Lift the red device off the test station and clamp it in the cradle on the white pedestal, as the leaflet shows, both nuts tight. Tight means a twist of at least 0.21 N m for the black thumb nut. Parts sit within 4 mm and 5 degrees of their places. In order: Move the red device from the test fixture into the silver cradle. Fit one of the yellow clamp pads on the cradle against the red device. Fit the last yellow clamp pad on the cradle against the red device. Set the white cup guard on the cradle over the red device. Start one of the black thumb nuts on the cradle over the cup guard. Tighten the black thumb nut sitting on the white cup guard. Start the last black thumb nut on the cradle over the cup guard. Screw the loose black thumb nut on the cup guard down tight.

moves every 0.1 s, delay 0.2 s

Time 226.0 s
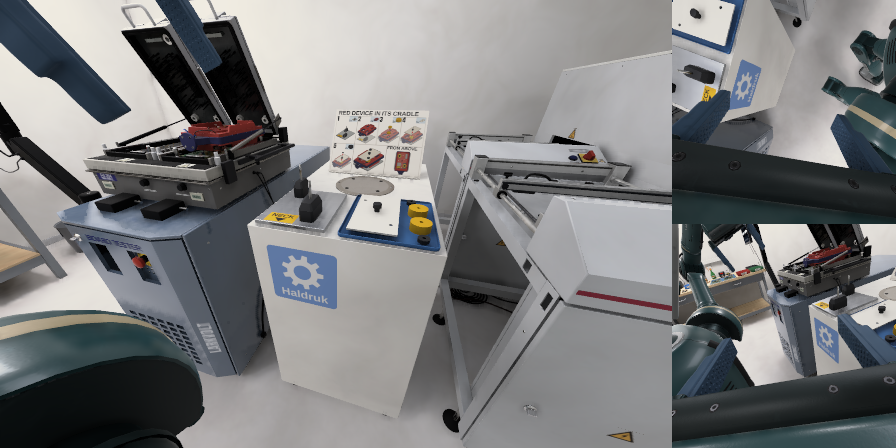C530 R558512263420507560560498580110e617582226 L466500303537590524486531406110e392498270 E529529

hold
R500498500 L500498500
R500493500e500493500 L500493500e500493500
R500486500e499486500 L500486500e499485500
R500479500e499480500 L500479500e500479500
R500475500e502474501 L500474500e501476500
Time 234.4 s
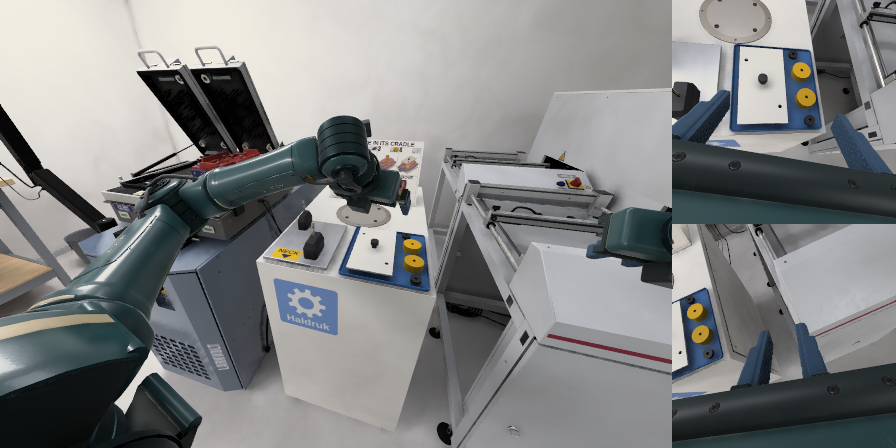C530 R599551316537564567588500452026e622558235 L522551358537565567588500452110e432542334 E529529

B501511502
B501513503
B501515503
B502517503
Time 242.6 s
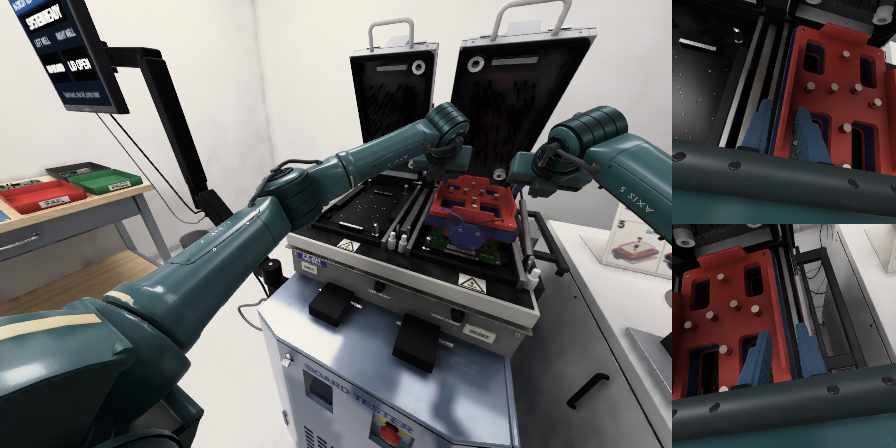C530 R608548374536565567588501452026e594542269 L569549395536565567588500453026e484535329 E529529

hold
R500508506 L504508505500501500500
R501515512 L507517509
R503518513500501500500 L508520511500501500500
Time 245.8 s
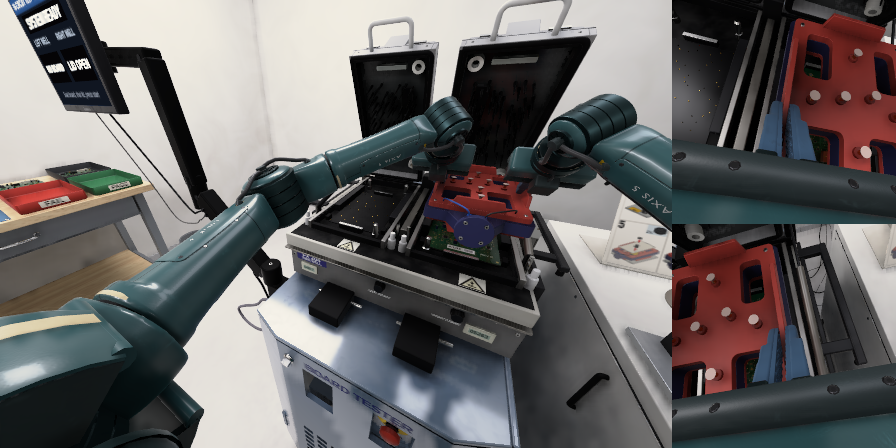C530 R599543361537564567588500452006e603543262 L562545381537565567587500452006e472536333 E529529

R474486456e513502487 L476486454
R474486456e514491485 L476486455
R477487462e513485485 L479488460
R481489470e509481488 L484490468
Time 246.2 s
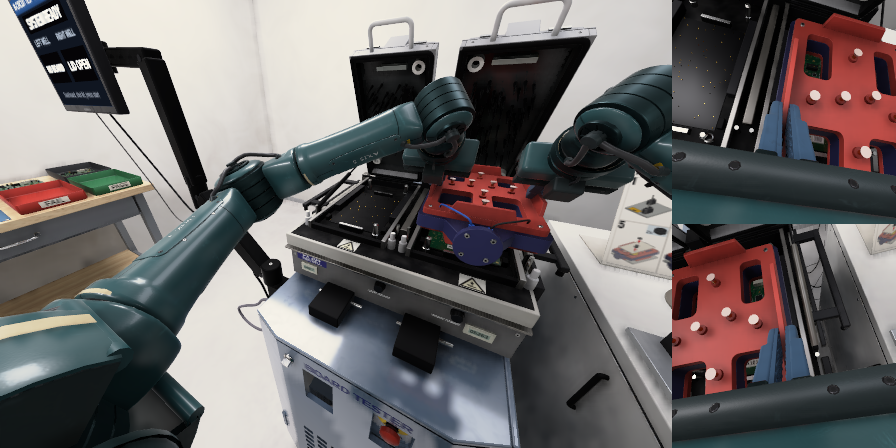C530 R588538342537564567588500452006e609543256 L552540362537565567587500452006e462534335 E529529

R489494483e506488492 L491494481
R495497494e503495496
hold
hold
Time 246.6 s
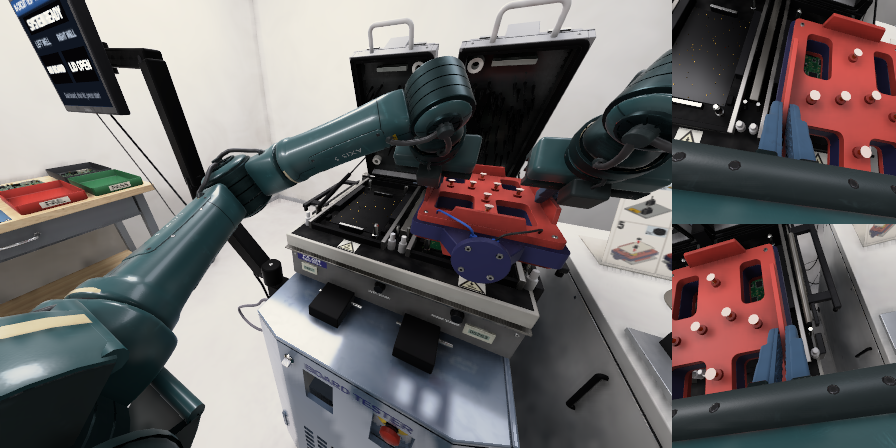C530 R584536334537565567588500452006e611539253 L547538354537565567588500452006e460533335 E529529

R498498500501500500500
B500498500
B501496500
B501492500
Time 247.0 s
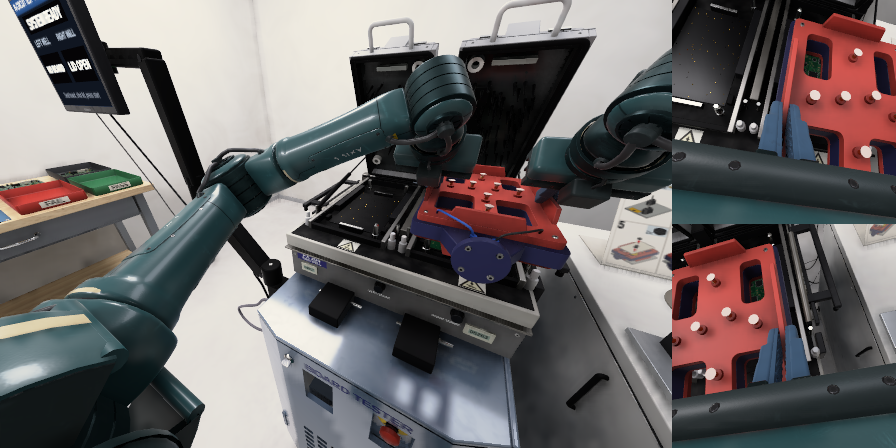C530 R584536334537565567588500452006e612538253 L547538354537565566587500451006e460533335 E529529

B501489500
B502485500
B503482500
B503479500
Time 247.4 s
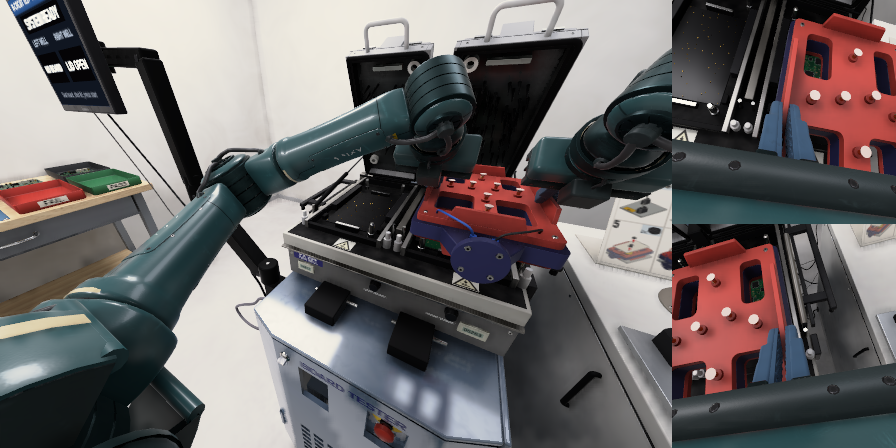C530 R584536334537565567588500452006e612538253 L547538354537565567587500451006e460533335 E529529

B503477500
B503474501
B504471501
B504469500
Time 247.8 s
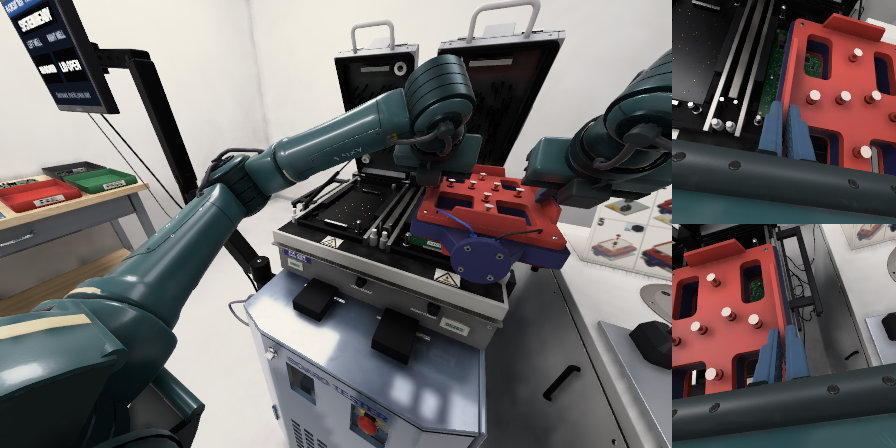C530 R584536334537565567588500452006e612538253 L547538354537565566587500451006e460533335 E529529

B504467500
B504465500
B505463501
B505462500
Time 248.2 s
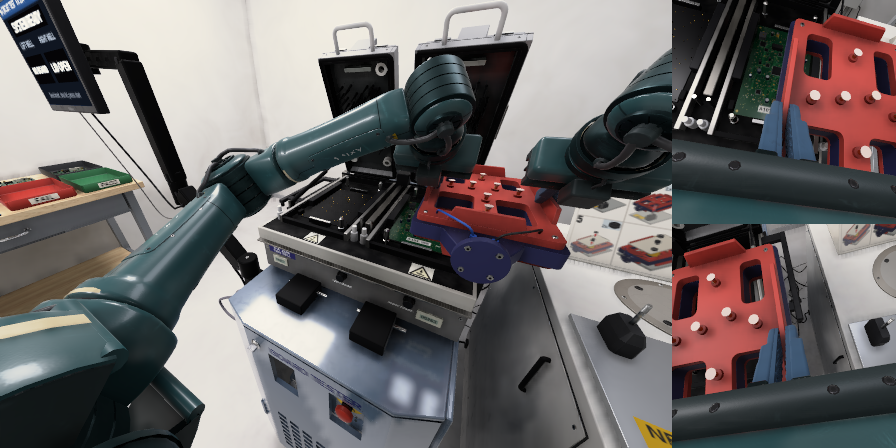C530 R584536334536565567588500452006e612538253 L547538354537565566587500451006e460533335 E529529

B505461500
B505461500
B506460501
B506460501
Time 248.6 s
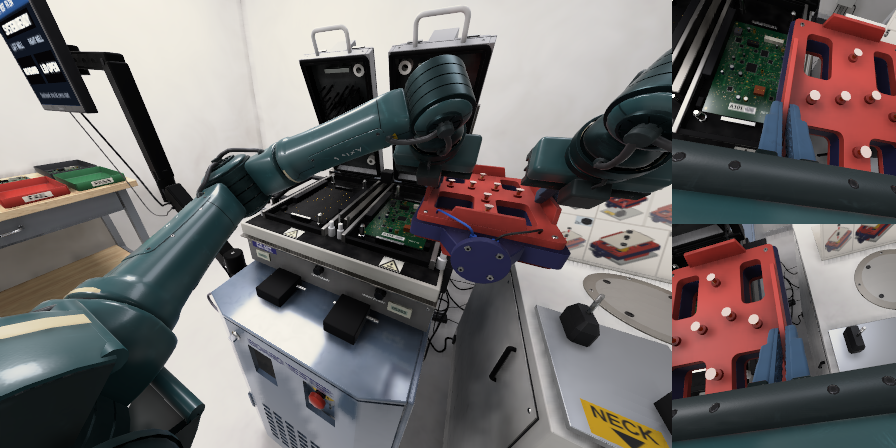C530 R584536334536565567588500452006e611538253 L547538354537565567587500451006e460533335 E529529

B505459501
B505460500
B505461500
B505462500
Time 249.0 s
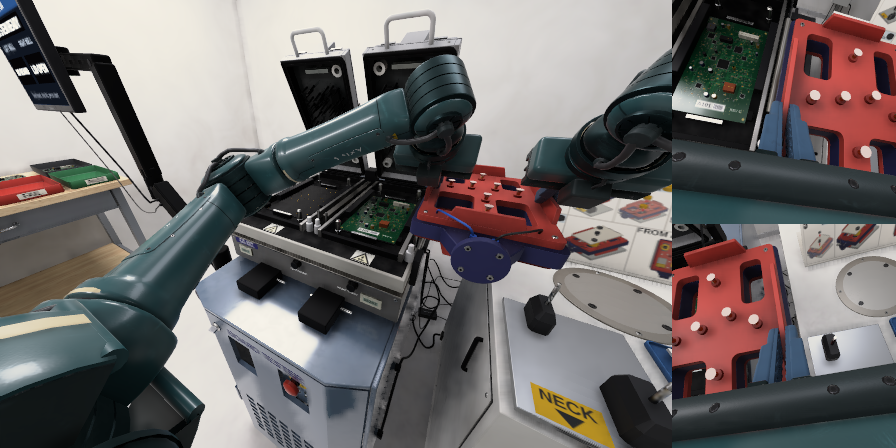C530 R584536334536565567588500452006e611538253 L547538354537565567587500451006e460533335 E529529

B505463501
B505464501
B504466500
B504468500
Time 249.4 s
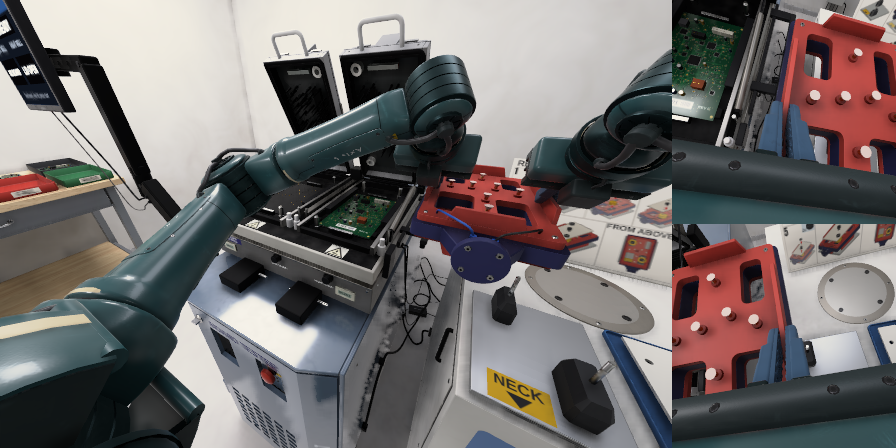C530 R584536334536565567588500452006e611538253 L547538354537565567587500451006e460533335 E529529

B504471500
B504473500
B503476500
B503479500
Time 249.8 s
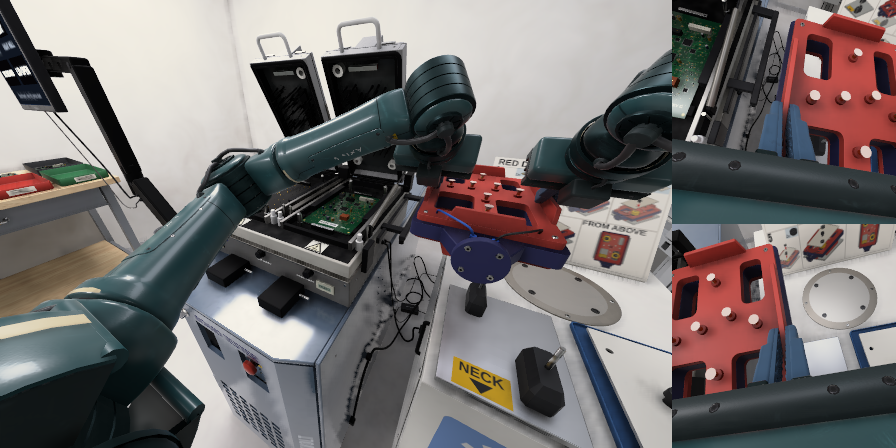C530 R584536334536565567588500452006e611538253 L547538354537565566587500451006e460533335 E529529

R498498500 B502482500
B502485500
B501488501
B501491501
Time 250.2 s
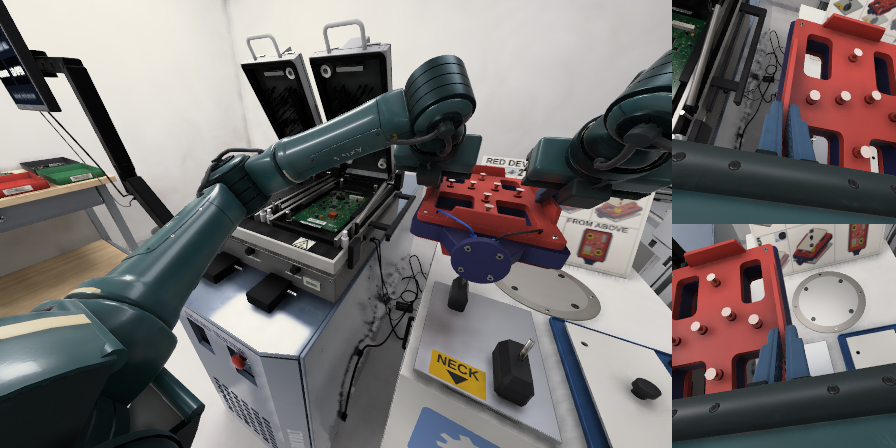C530 R584536334536565567588500452006e611538253 L547538354537565566587500451006e460533335 E529529

B501495500
hold
hold
hold
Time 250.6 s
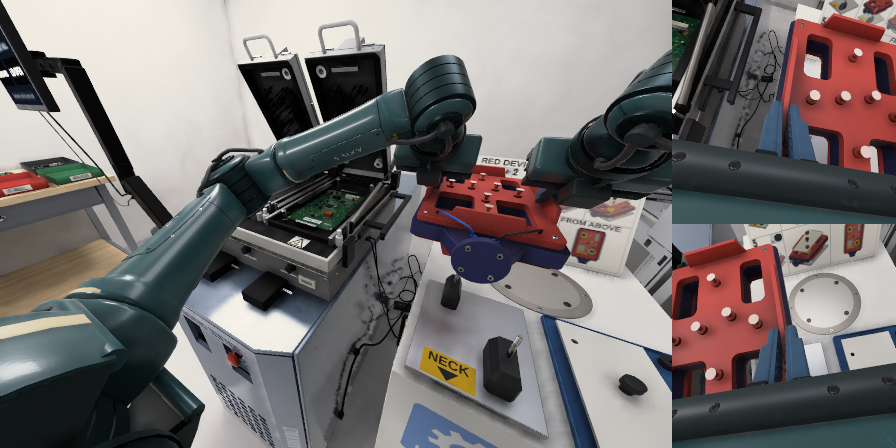C530 R584536334536565567588500452006e611538253 L547538354537565567587500451006e459533335 E529529

hold
hold
E497501
E481504
E452509
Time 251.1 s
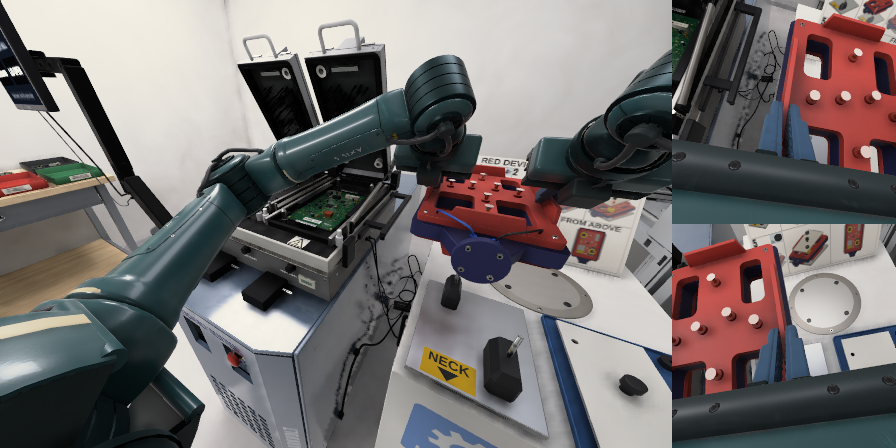C530 R584536334536565567588500453006e611538253 L547538354537565567588500452006e459533335 E529529

E417516
E386522
E366526
E360527
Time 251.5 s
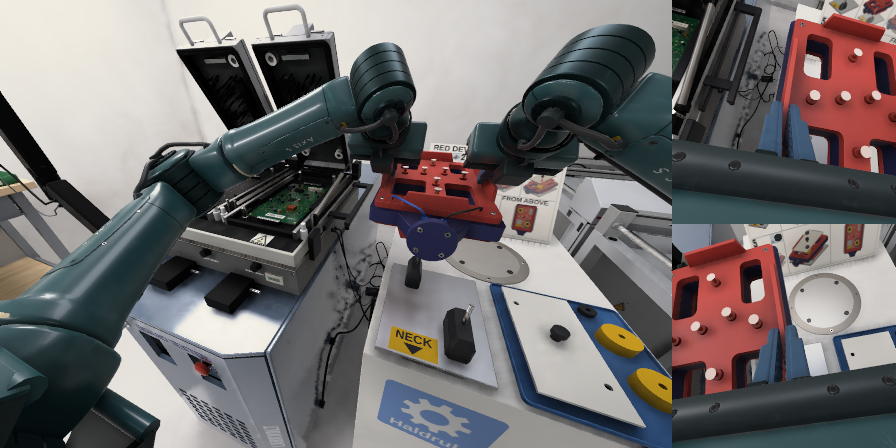C533 R551535353516565574598500479006e600537283 L510536362517565574597500478006e431531320 E513533

E369526
E393521
E428514
hold
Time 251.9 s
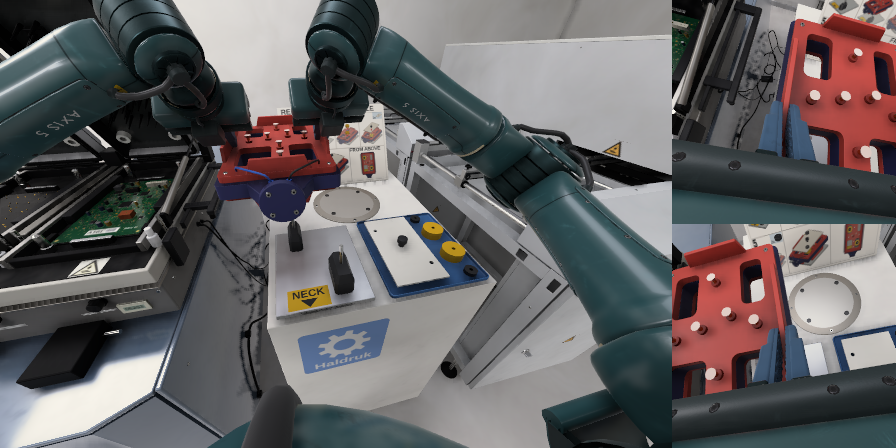C539 R475532362474565572594500534006e554535329 L436534348475565572594500533006e392529270 E481539

hold
hold
hold
hold
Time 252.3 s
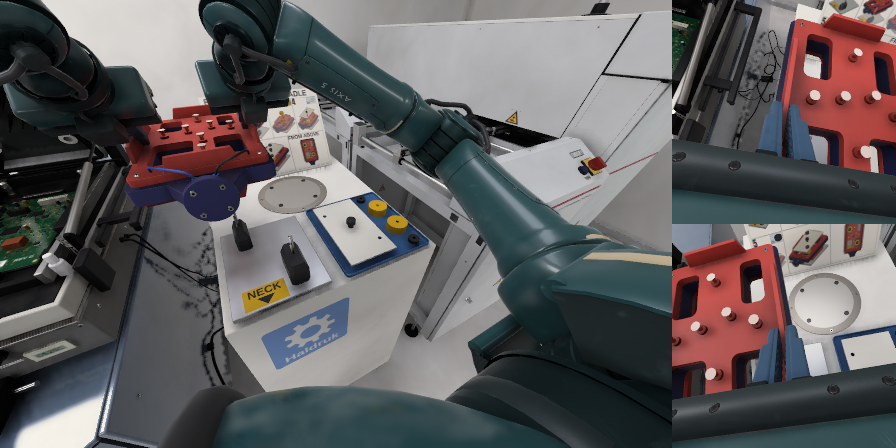C541 R458532358465565568589500546006e541534335 L421533339466565568589500545006e388528255 E473540

hold
R501500498 L503500499
R510507493 L512507494
R520516488501500501500e524507502 L522516489500500501500
R529525484e534507501 L532524485
R534529481501500501500e539512499 L537529483500500501500e507503509
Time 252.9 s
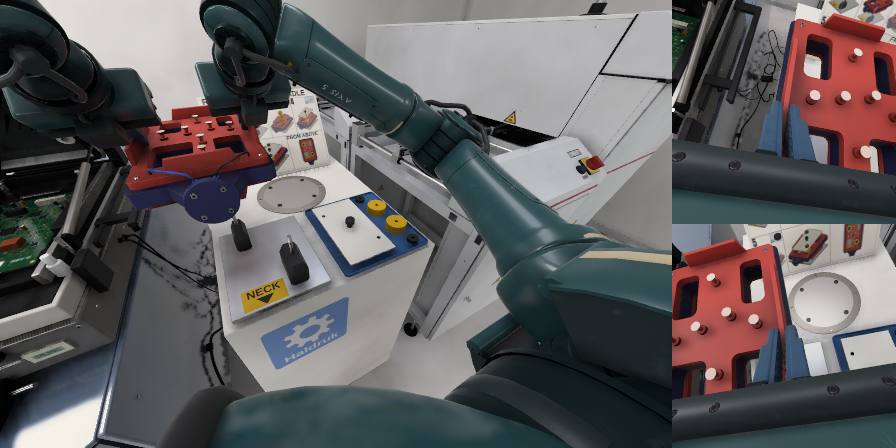C541 R461534356465565568589500546006e546536336 L424536337466565568589500545006e388529256 E473540

R534534480e537518498 L536534482e508501509
R530535481e533520496 L533536484500500501500e509497509
R522536486500500501500e527519495 L524536488500500501500e508499508
R514535490 L516535492e506506507
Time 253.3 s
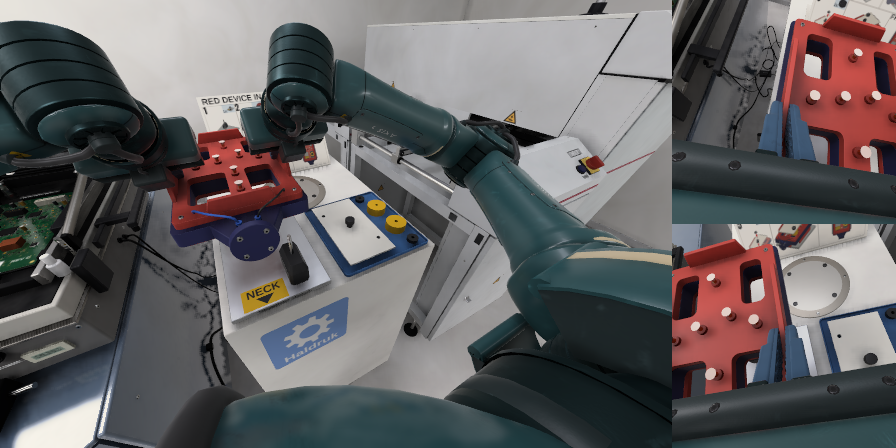C541 R473545350464564568589501546006e557540335 L436546331465564569589501545006e390530259 E473540

R507534493 L509536496e502514505
R504535496 L505536498e501518504
R501532497 L502533499e501517503
R500526498 L502527500e500514502
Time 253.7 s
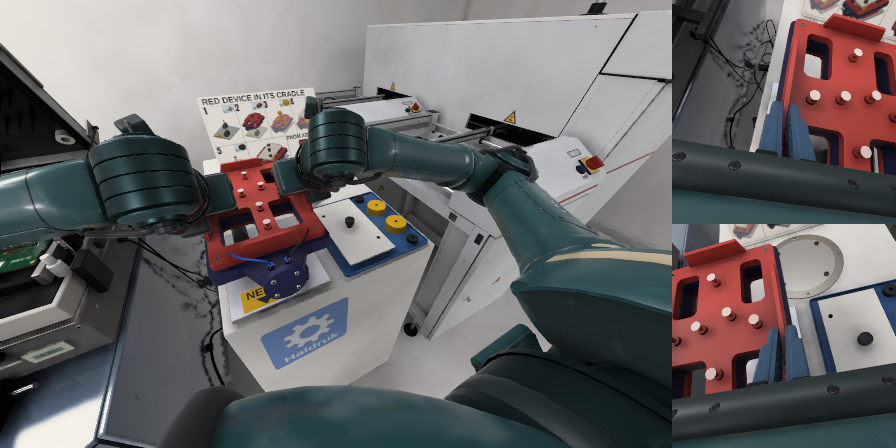C541 R480562346464563569589501545006e568550333 L443564327465564569590501544006e392535261 E473540

R499515498 L501516500e500507501
R499505498 L501506500
hold
hold
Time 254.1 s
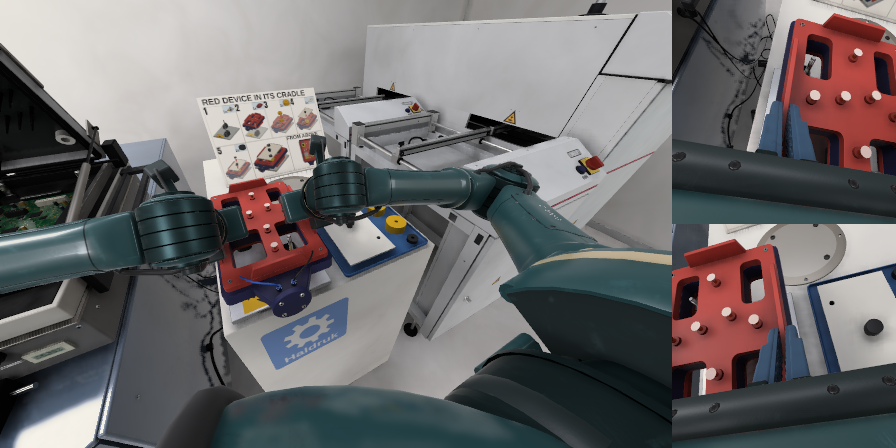C541 R480572346464564568589501545006e570554332 L444573327465564569590501544006e392539262 E473540

R496504499500500500500 L498505501
R494510501500500499500 L496511503500500500500
R495514501 L496515503
R497514500 L498515502
R498515498 L500516500
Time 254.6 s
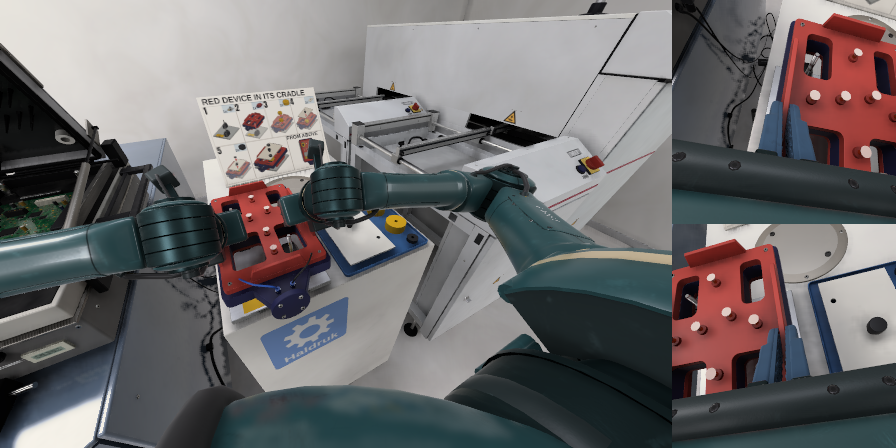C541 R479575347465564568589501545006e569556332 L442576327466565568590500544006e391541261 E473540

R499515498 L500516500
R499513498 L500514500
R499509498 L501511500
R499506499 L501508500
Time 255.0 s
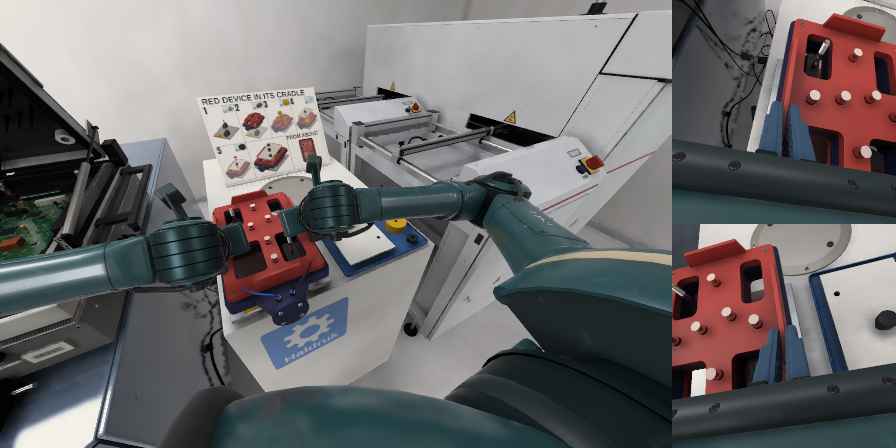C541 R479582347465564568589500545006e569559331 L442583328466565568590500544006e391545261 E473540

R499505498 L500507500
R499503498
L501503500500499500500
hold
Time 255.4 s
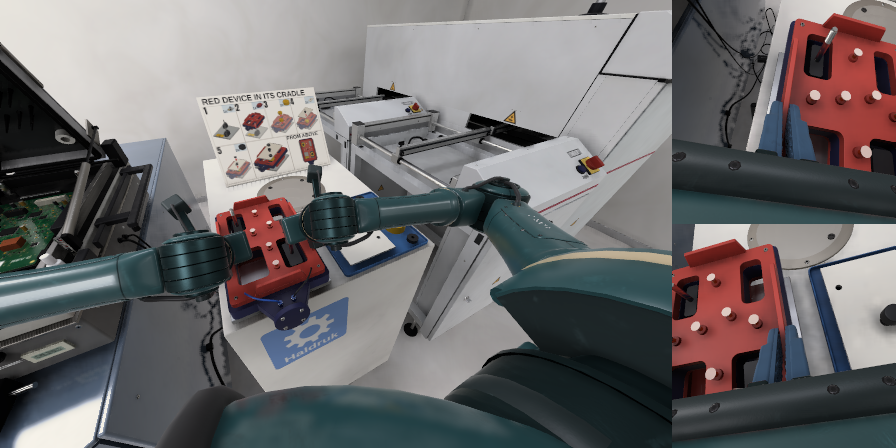C541 R479585347465564568589500545006e569560331 L442586328466564569590500544006e391546261 E473540

hold
R499502499500499500510 L500504501500499500510
R499502499500499500508 L500504501500499500508
hold
hold
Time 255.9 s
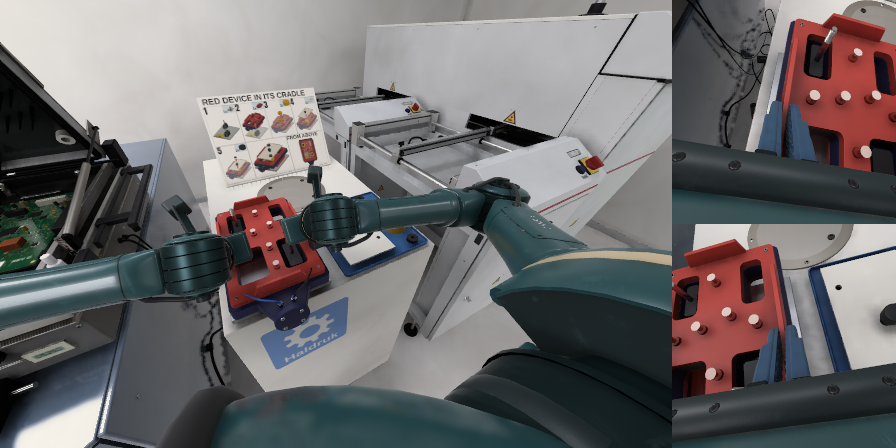C541 R479585347465564568589500546010e569560331 L442587328466564569590500544015e391546261 E473540

R500501500
hold
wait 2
R502486500500500500540 L500488499499500500506
R505471502500500500540 L499473499500502500500
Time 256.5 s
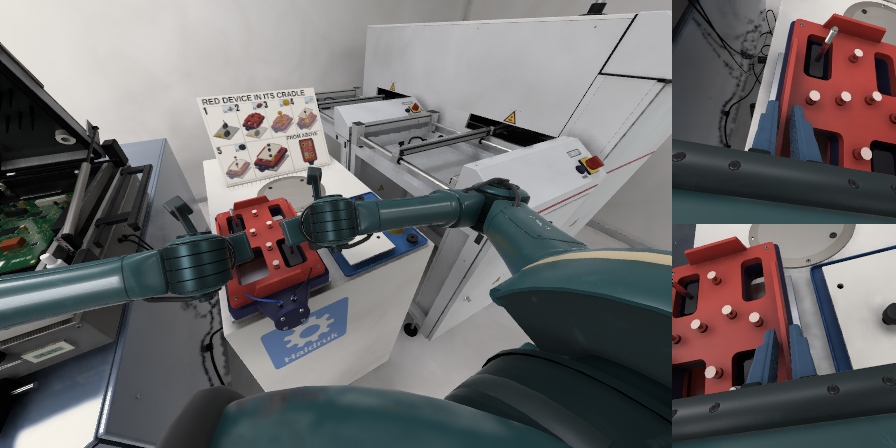C541 R479585347465564568589500546014e569561331 L442587328466564569589500545014e391546261 E473540

R511462506499498500540 L496464497501507500500
R518464511498495499540 L493466495501512500500
R527479520498491498532e543480485 L491472494502516500500e476483469
R534497528498489498500 L491478493503518500500
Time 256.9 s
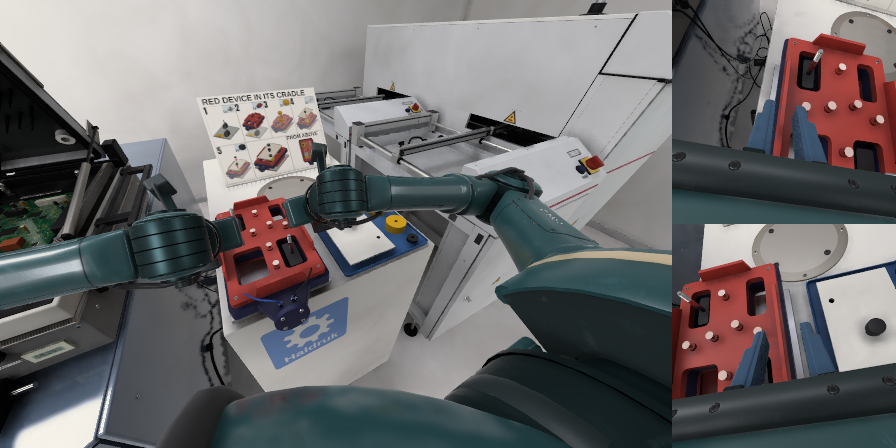C541 R483572349463565566587500549044e575554330 L441574327472564572593500536020e387540256 E473540

R538510532498491499500 L491482493503518500500
R537516531498494499500 L491484493502518500500
R537517531499495499500 L491485493502518500500
R537517531499495499500 L491485492503518499500
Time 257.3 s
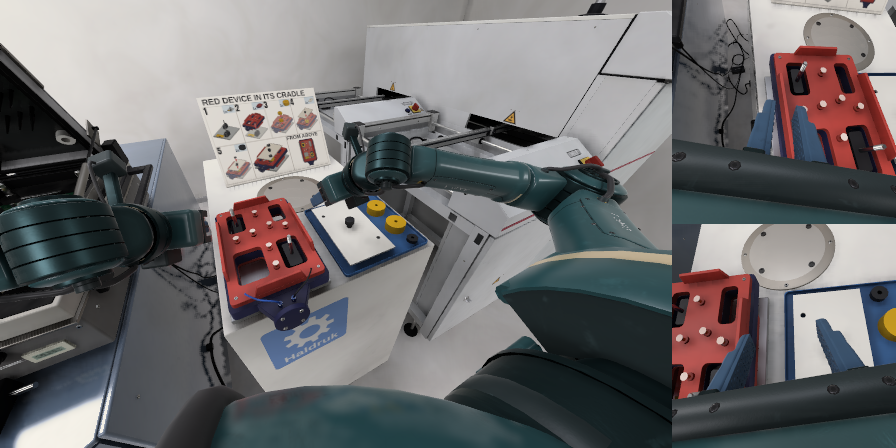C541 R498574362456568559580500560067e595550320 L437566324492561579599499511020e377537241 E473540

R538517532499496499500 L491485492503518499500
R537517532499496499500 L491485491502519500500
R537518531499495499500 L491484491502519500500
R537518530499495499500 L491484491503518500500
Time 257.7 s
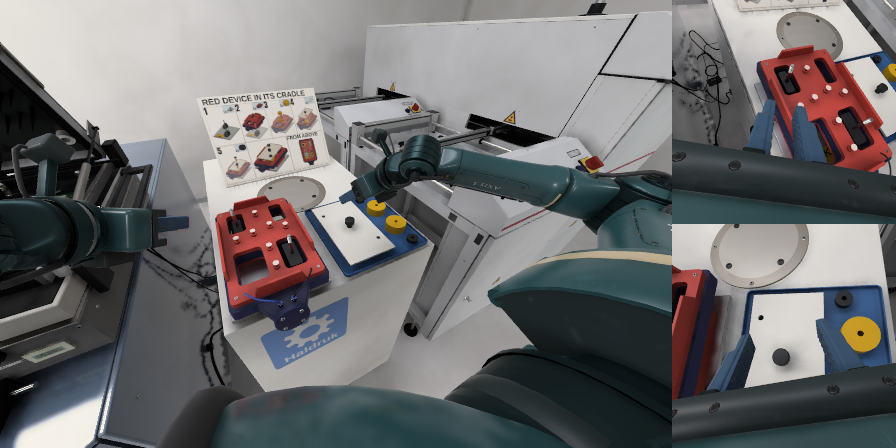C541 R513581375453569555576500565067e606548310 L433559320514558580599499484020e371537224 E473540

R535518529499496499500 L492485493503516499500
R531519526499496499500 L493488494502513500500e498496481
R521521518 L496493496501508500500
R511521508
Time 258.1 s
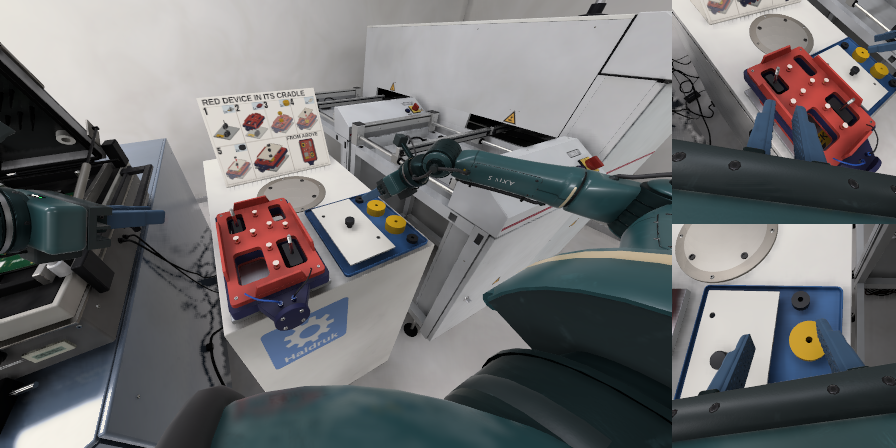C541 R528589387450571551572500570067e609547307 L429553317532555577592500462020e369536213 E473540

R503514502
hold
hold
hold
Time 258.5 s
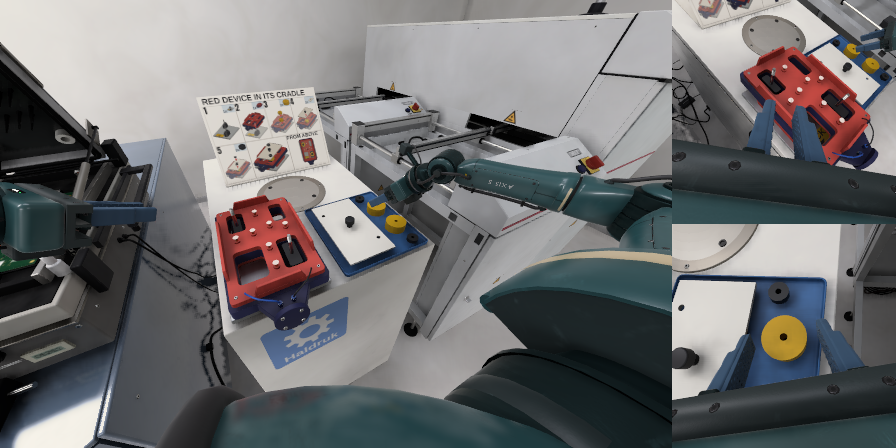C541 R531594390450571550571500570067e609548307 L429552316534555577591500460020e369536212 E473540

hold
R497507501
R494513502
R494515503
R495512504
R497508502e497499504
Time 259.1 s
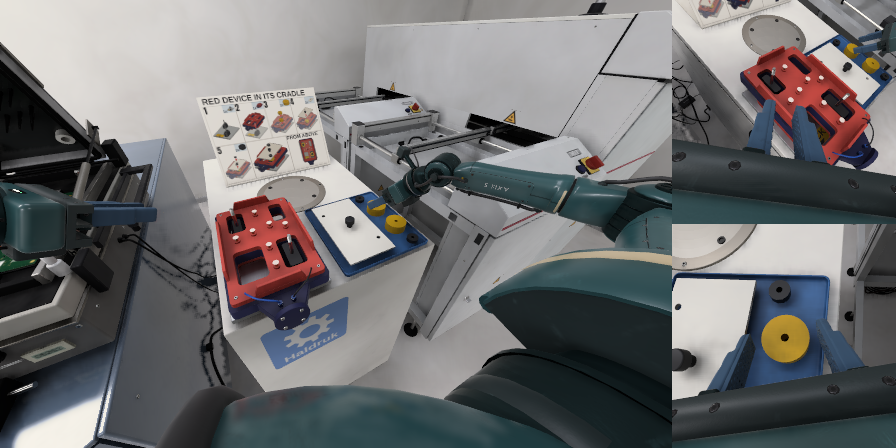C541 R529598390450571550571500570067e607550308 L429552316534555576591500460020e369536212 E473540

hold
hold
hold
R500500500500500500460
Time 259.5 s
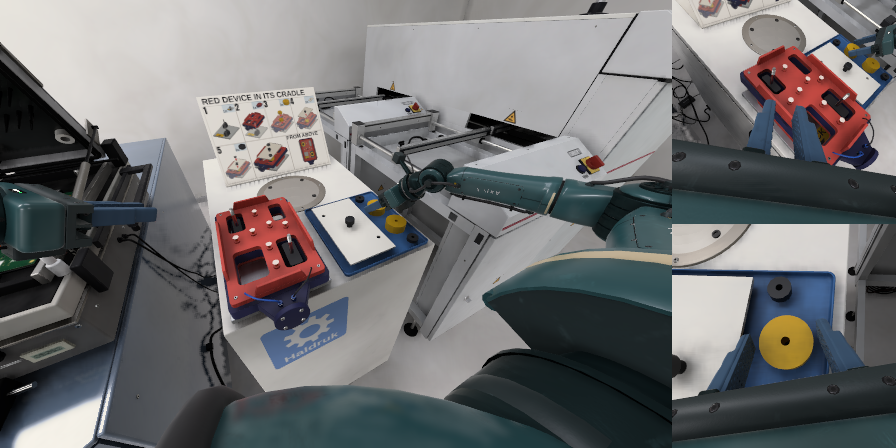C541 R528600391450571550571500570067e606549309 L429552316534555576591500460020e369536212 E473540

R500500501500500500460
R500500500500500500460
R500500500500500500460
R500500500500500500490
